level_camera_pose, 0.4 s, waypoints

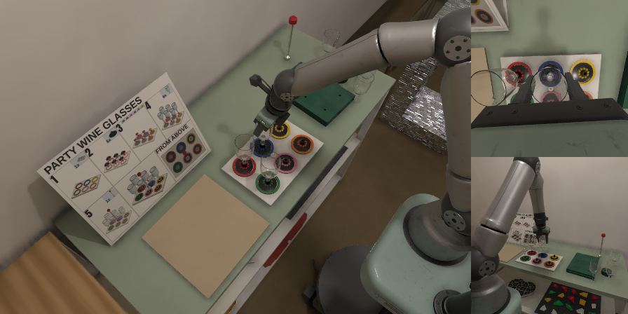R 79 847 635, -22 96 17, 60 0 80, 54. Camera 976, -1 85 53, 100 1 0
R520712409478596517560500580054

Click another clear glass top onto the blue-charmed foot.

R520715409478596516560500580038
